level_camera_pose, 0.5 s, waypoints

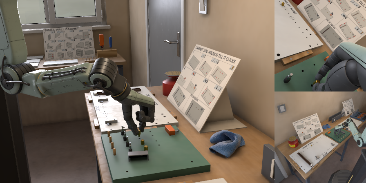R -10 420 972, 5 100 4, 78 -6 62, 0, tips 19 42 148, 22 67 150, 8 52 80, -13 49 72. Base. Camera 457, -1 28 96, 100 4 0
R498605493505600504578494562000t500500500i500500500m500500500r500500500 B500500500

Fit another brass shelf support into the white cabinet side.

R496592509505600503585494552000t503509498i501490496m500501496r500502496
